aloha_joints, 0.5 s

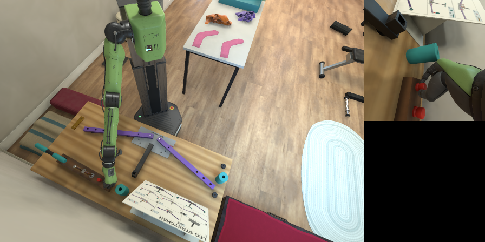R joints 38 20 31 -21 -32, 662 -460 57, 14 -60 -79, 97 23 1, 6, tips 15 32 124, 23 61 125, 6 44 72, -10 40 64. Torso joints 784. Base. Camera 939 -154 1139, -44 21 -88, 34 94 5
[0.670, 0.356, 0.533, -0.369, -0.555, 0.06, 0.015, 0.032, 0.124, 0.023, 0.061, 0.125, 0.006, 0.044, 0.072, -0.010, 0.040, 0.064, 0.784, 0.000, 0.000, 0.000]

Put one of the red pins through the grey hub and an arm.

[0.604, 0.373, 0.748, -0.534, -0.520, 0.00, 0.019, 0.049, 0.118, 0.018, 0.045, 0.120, 0.006, 0.044, 0.066, -0.010, 0.041, 0.058, 0.784, 0.000, 0.000, 0.000]
